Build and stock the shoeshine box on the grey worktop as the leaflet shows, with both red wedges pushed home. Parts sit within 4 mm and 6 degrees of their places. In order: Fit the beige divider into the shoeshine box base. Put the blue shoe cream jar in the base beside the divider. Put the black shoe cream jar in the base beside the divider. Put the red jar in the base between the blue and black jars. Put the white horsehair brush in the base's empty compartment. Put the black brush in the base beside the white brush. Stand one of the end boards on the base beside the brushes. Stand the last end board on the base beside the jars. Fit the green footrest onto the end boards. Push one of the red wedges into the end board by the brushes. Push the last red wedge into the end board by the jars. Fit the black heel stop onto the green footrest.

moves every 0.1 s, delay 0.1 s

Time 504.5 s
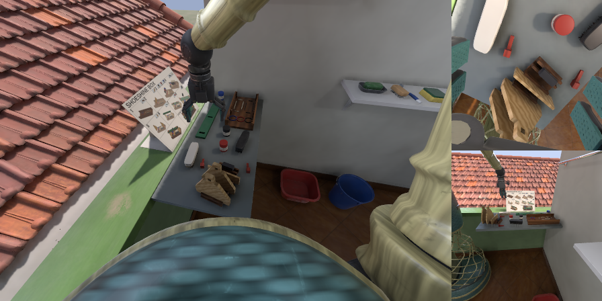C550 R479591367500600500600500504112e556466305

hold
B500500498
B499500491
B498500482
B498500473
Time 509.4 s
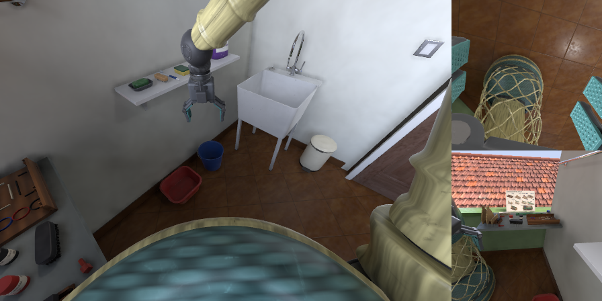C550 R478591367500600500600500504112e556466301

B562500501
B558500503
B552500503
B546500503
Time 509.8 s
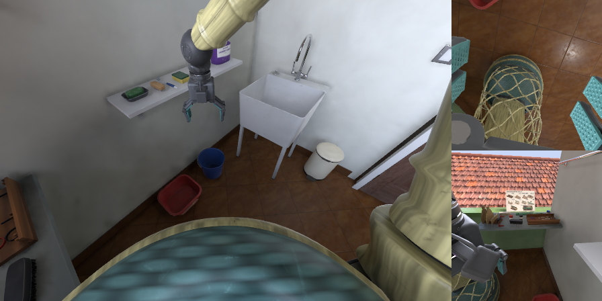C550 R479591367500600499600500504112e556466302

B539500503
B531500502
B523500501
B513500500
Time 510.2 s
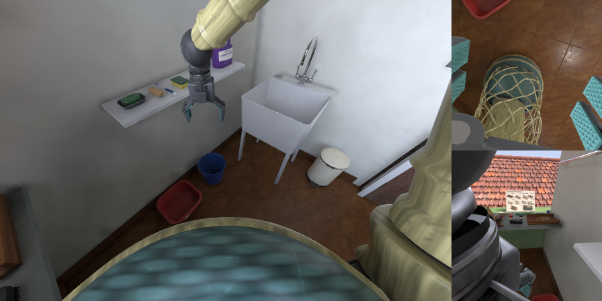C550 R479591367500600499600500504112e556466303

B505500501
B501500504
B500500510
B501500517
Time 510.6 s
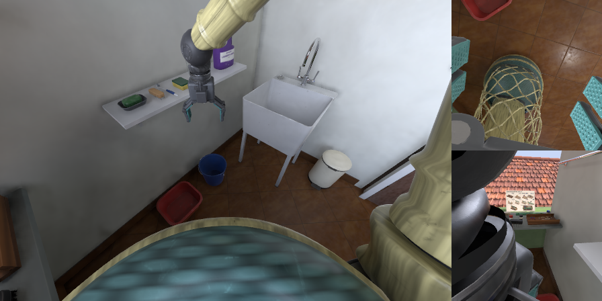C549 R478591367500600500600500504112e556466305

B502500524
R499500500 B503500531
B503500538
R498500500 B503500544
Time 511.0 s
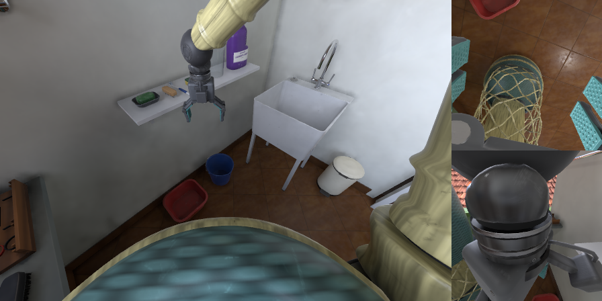C550 R478591367500600500600500504112e557466304

B504500549
B505501554
B506501560
B506501564
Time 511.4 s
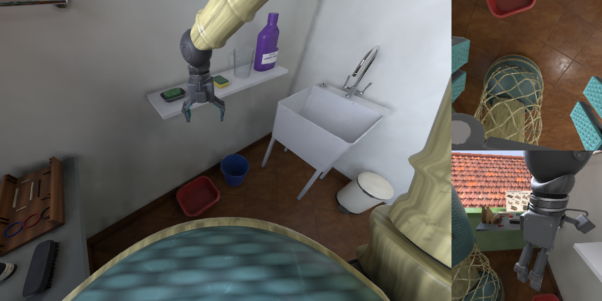C550 R478591367500600500600500504112e558466304

B507501569
R499500499 B507501573
B507501575
B507501578
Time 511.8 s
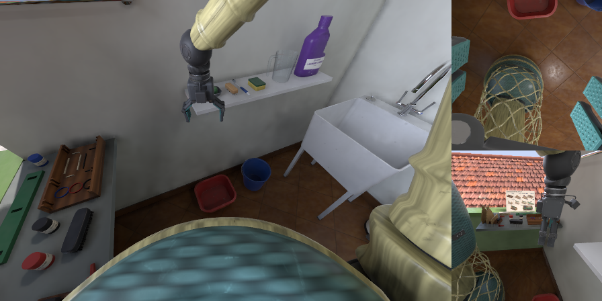C550 R478591367500600499600500504112e558466303

B507501579
R499499500 B508501581
B508501582
B507501583
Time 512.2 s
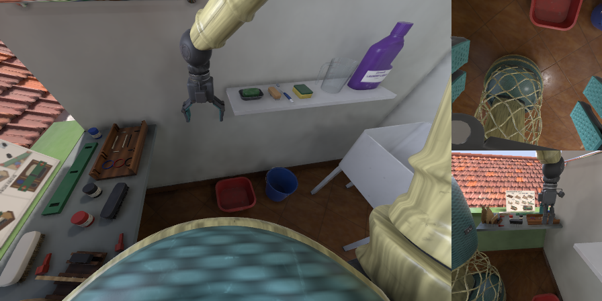C550 R478591367500600500600500504112e558466303

B507501583
B508501582
B508501580
B507501579
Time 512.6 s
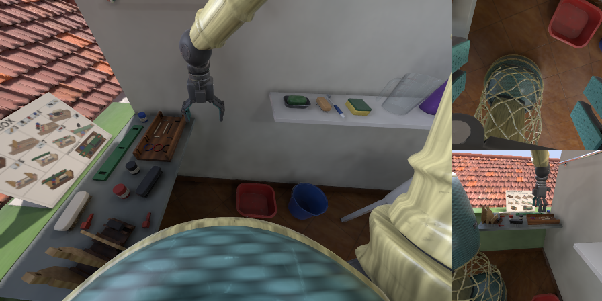C550 R478591367500600500600500504112e558466303

R500500499 B507501577
B506501574
B506501570
B506501566
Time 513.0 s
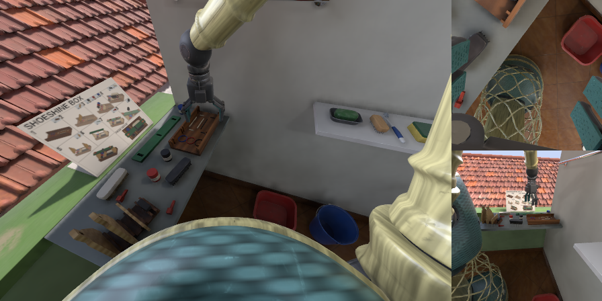C550 R478591367500600499600500504112e558466303

B506501562
B505501557
B504501552
R501499499 B504501547
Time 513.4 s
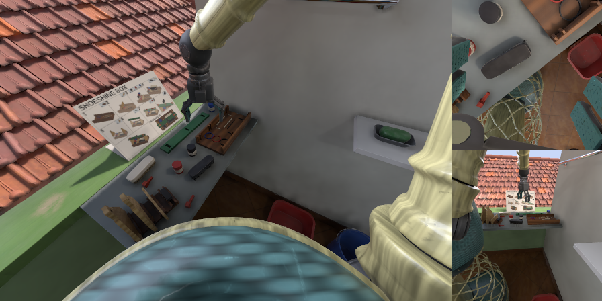C550 R478591367500600499600500504112e557466304

B504501541
B503501535
B502501528
B502501522
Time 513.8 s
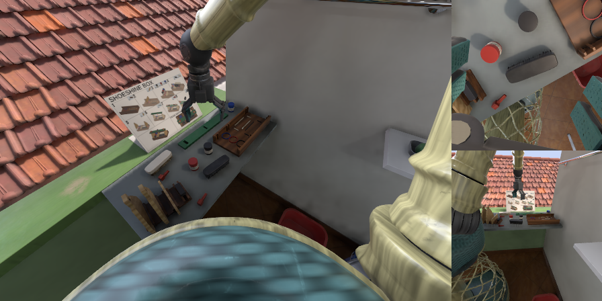C550 R478591367500600499600500504112e557465304

R501500500 B501501515
B500501509
hold
R501499499
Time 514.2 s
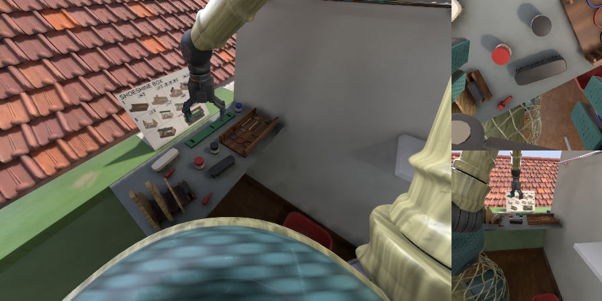C550 R478591367500600500600500504112e556466305

hold
hold
hold
R497496495500498500500 B500500500
R493494489500496500500
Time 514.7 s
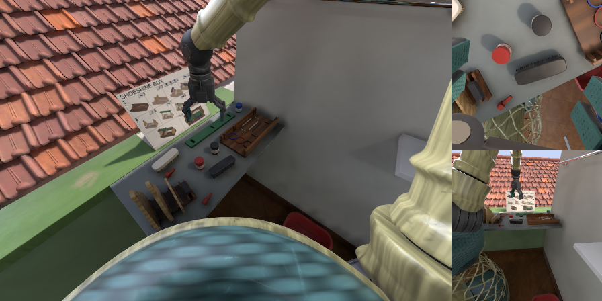C550 R479591367500600500600500504112e556466305

R487500478500493500500
R481508467500489500500
R477515462500487500500
R476518461500487500460e485500500
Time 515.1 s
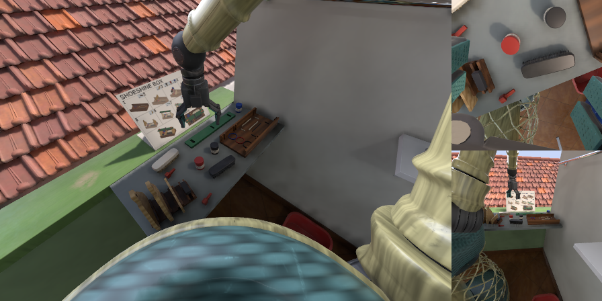C550 R473592358500600500599500515112e554464303

R477520462500487500460e484502502
R477521462500487500460e481502502
R477523462500487501460e478503502
R477523462499487501460e475503502
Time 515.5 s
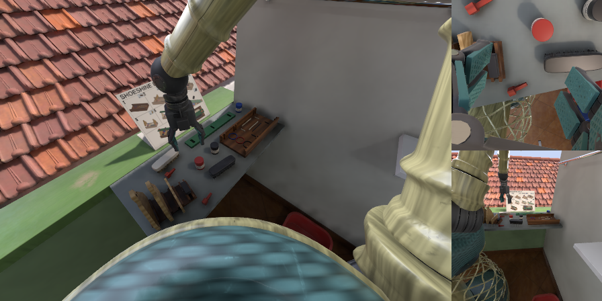C550 R463600341501600500594499535072e545464302

R478524463499487500460e473505503
R479525464500488500460e471506503
R481524468500489501500e472507502
R484522474500491501462
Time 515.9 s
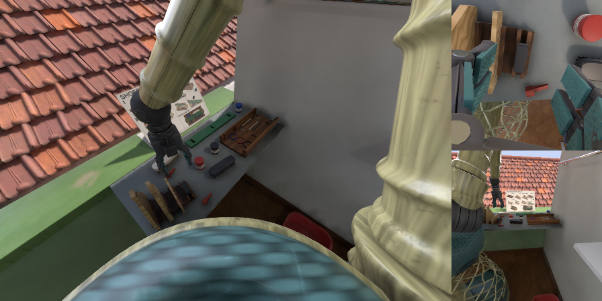C550 R453611325501600500585499552066e533466303

R490518483500494500500
R495513492499497500500
R498507497
hold
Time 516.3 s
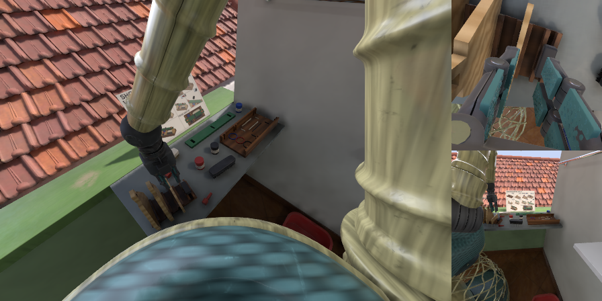C549 R448619317501600500580499560028e523468303

hold
hold
hold
hold
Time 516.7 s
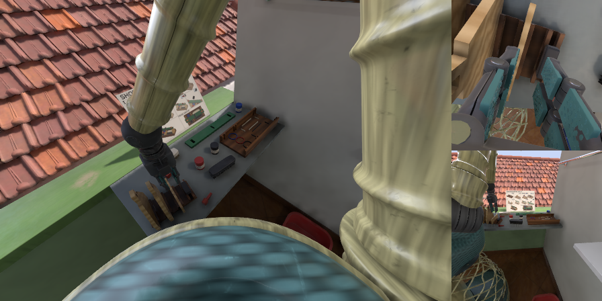C550 R448620317500600500580500560028e523469304

Re504502505
Re510506514
Re514510520
Re516512523
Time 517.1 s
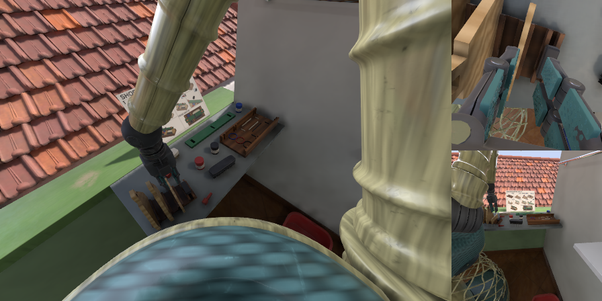C549 R448620317500600500580500560028e525470307

Re516514524
Re516515524
Re516516524
Re516518524
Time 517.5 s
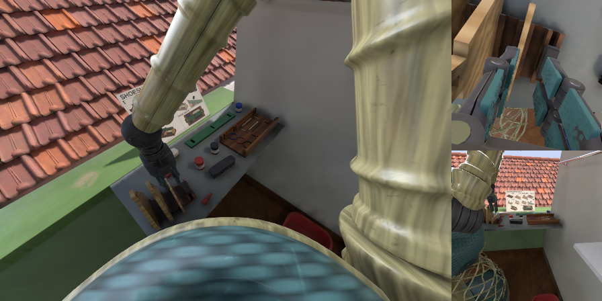C550 R448620317500600500580500560028e532476317

R500503500e512517522
R498510497500500501500e501513514
R496518494e489509507
R495525493500500501500
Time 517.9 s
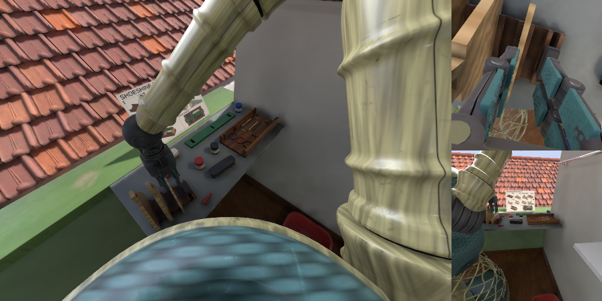C550 R448622316500600500580501560028e536482325

R496528495
R498527497499500501500
R500523499
R500516500
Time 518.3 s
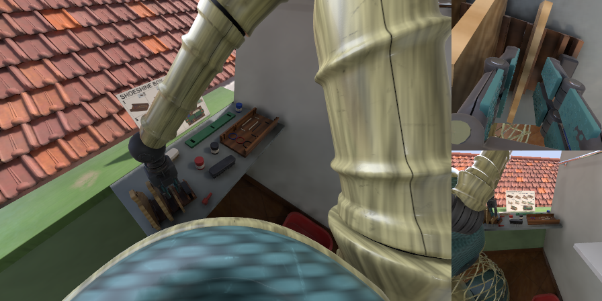C550 R446633314499600499580502560028e527486327

R500510500e492504502
Re497503502
R500501500
hold
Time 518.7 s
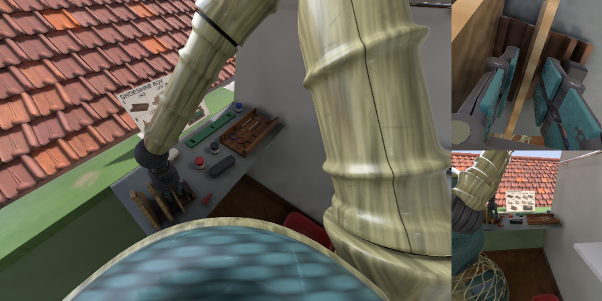C550 R446638314498600499580502560028e524488328

R500500500500500500472
hold
hold
hold
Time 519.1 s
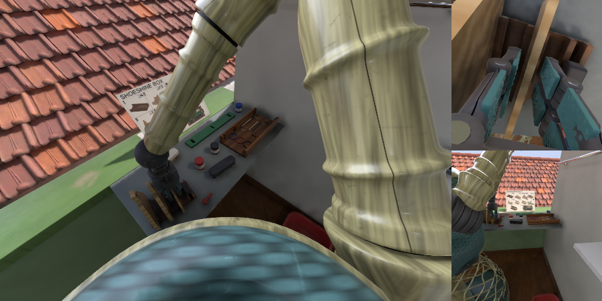C550 R446639314498600499580502560016e524488328

hold
hold
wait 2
R500492500
R500482500
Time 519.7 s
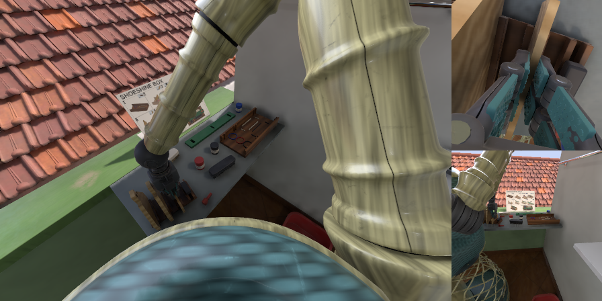C550 R446639314498600499580502560007e524488328

R504472504e526491498
R510467511e536492501
R520470522500499499500e546496505
R528477532500497499500
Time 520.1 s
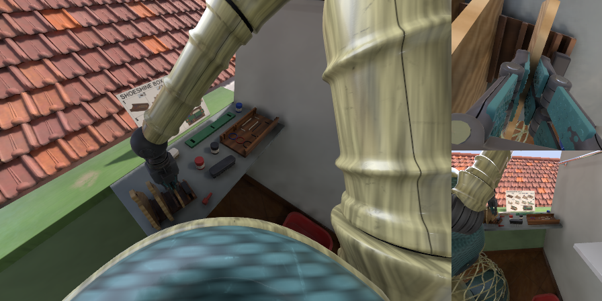C549 R448627317498600499580502560007e534485327

R533484538499497499500
R534490540499497499500
R534495539500497499500e543510508
R534497539501497499500e541511507
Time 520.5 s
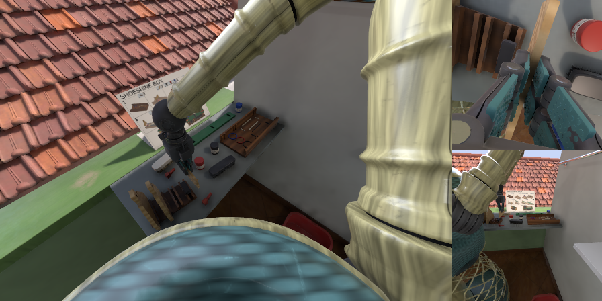C550 R462619332499600498577503564007e556486330

R535499540500498499500e538512506
R535500541500498498500e536513505
R535500540500497498500e534513503
R534499540500497499500e533513502
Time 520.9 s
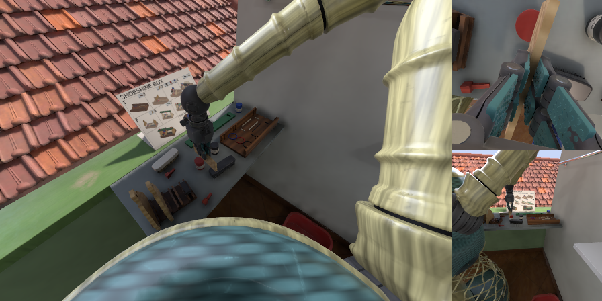C550 R477619349500600497574502567007e575492333

R534499540500497499500e531512501
R535500540501497499500e528513501
R535500540501497499500e527513500
R534500539500497499500e524514501
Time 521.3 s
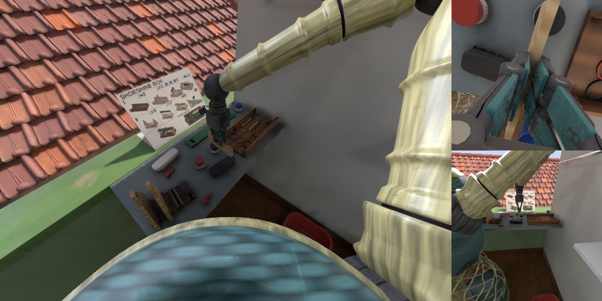C550 R493619367501600497571502570007e590499334

R534499540500497499500e522514501
R534500540500497499500e520514501
R534501539500497499500e518514501
R534502539500498499500e515514502
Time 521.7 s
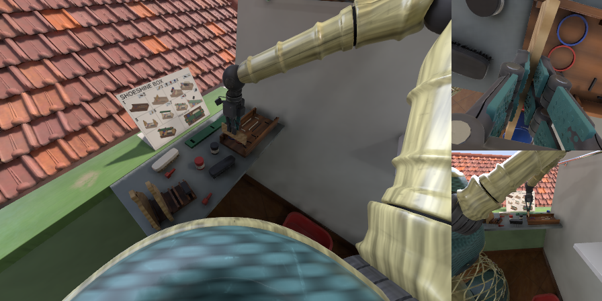C550 R508619385501600496568502574007e601505334

R532505538501498499500e512515504
R529508533501498499500e510515505
R519509523500498499500e505512505
R510508513
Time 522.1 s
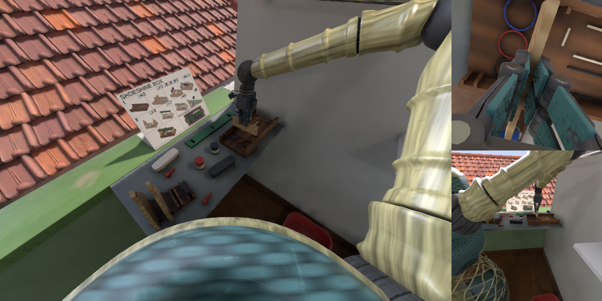C550 R523621401502600496565502576007e607512336

R503505505
hold
hold
hold
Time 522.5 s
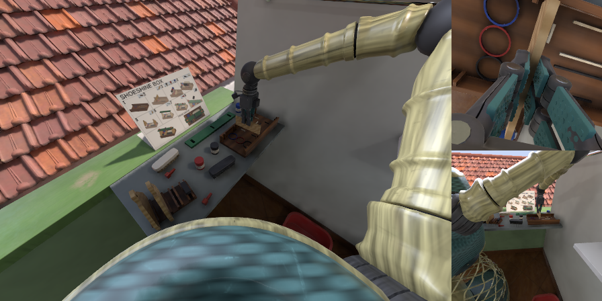C550 R526623405503600496564501576007e607514337

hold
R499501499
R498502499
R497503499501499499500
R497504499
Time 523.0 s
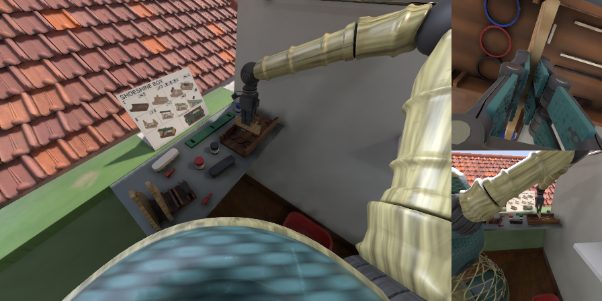C550 R525624404503600496564501576007e607514337

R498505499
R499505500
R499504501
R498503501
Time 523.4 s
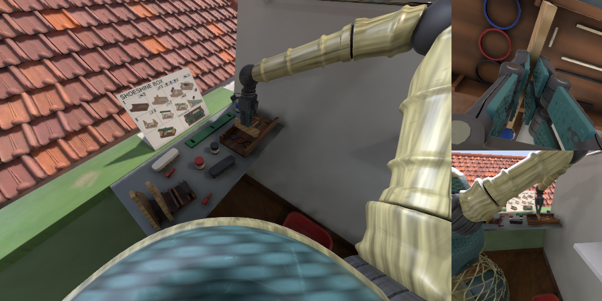C550 R524626404504600497564500577007e606515338

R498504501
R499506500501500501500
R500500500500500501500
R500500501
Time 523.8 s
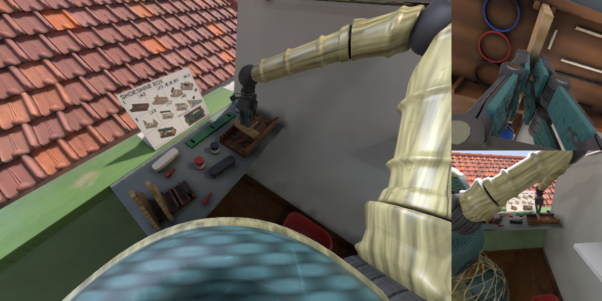C549 R524626405503600497564500577007e606515338

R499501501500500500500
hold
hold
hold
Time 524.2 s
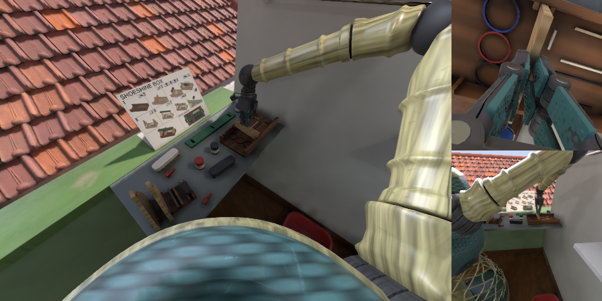C550 R524626405503600497564500577007e605515338

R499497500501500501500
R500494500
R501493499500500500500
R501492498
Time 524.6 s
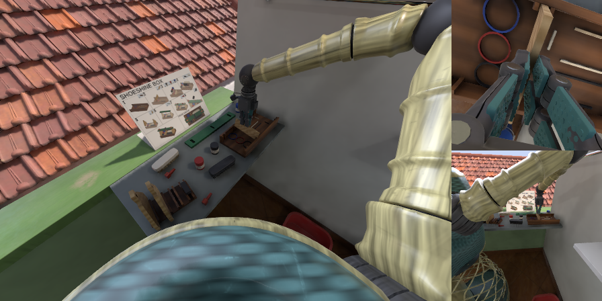C550 R524625405503600498564500577007e606514337

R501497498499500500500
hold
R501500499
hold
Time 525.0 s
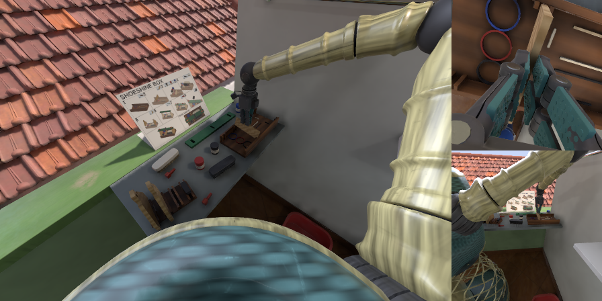C550 R524623404502600497564501577007e607514336

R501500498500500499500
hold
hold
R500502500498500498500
